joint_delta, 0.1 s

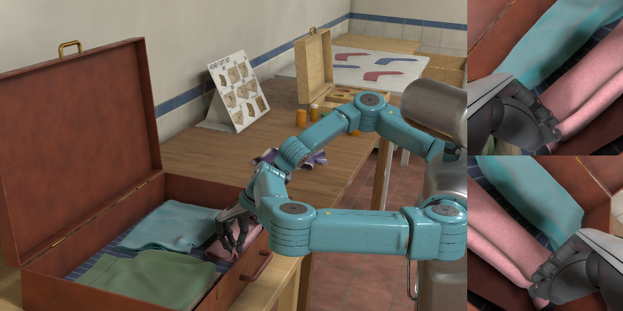R joints 123 22 -115 93 -105 61 -104, 616 -86 41, -12 0 -99, 99 2 -12, 0, tips 16 35 126, 22 50 126, 6 48 124. L joints 105 29 -90 95 61 -78 70, 614 104 40, -13 0 -99, -99 -2 13, 0, tips 16 -35 125, 21 -48 125, 8 -50 126. Torso joints 160. Base. Camera 64 1562 830, 34 -88 -33, -92 -38 6

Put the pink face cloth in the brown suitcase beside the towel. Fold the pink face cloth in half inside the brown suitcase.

R487491510458551507447500t504539481i496475488m499492495 L506485494456545500467500t504463482i497522488m497511493 T501
